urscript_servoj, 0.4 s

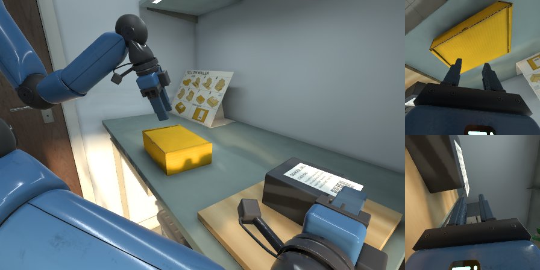R joints 47 18 57 99 -60 -17, 602 -495 104, 98 21 0, 0 0 100, 30. L joints -36 18 107 -15 -109 -6, 504 -24 162, 34 5 -94, 54 81 24, 49. Torso joints 802. Base. Camera 298 -582 298, 49 80 -34, 86 -52 1
servoj([0.8216, 0.3172, 0.9935, 1.7205, -1.0539, -0.2994]) # right
rq_move(173) # right
servoj([-0.6252, 0.3101, 1.8659, -0.2591, -1.9068, -0.1128]) # left
rq_move(123) # left
set_torso([0.802])
set_base([0.000, 0.000, 0.0000])

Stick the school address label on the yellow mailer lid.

servoj([0.7728, 0.3901, 0.8379, 1.7889, -1.0232, -0.4042]) # right
rq_move(187) # right
servoj([-0.6261, 0.3119, 1.8619, -0.2616, -1.9070, -0.1041]) # left
